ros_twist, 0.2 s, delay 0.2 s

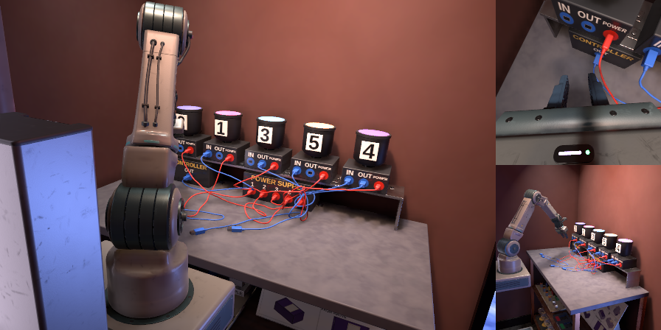R 602 349 173, 51 26 -82, 46 -89 1, 30. Base. Camera -385 -375 502, 88 37 -30, 41 -91 6

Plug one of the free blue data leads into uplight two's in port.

twist: {linear: {x: -0.103, y: 0.027, z: -0.052}, angular: {x: 0.01, y: -0.03, z: 1.09}}
gripper: {position: 0.030}
cmd_vel: {linear: {x: 0.000, y: 0.000}, angular: {z: 0.00}}
